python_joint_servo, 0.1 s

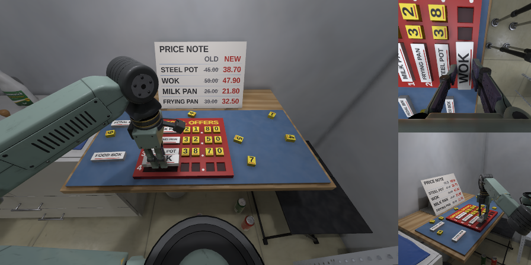R joints -100 104 61 134 59 100 44, 484 143 88, 0 -1 -100, -99 -11 0, 31. Torso joints 580. Base. Head 4 46. Camera 236 6 461, 69 5 -72, 8 -100 0
arm.servo_j([-1.752, 1.810, 1.057, 2.330, 1.029, 1.746, 0.767])
arm.gripper.move(0.031)
torso.move(0.580)
base.move(0.000, 0.000, 0.000)
head.move(0.076, 0.800)

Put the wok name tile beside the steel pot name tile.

arm.servo_j([-1.789, 1.830, 1.106, 2.342, 1.055, 1.701, 0.826])
arm.gripper.move(0.001)
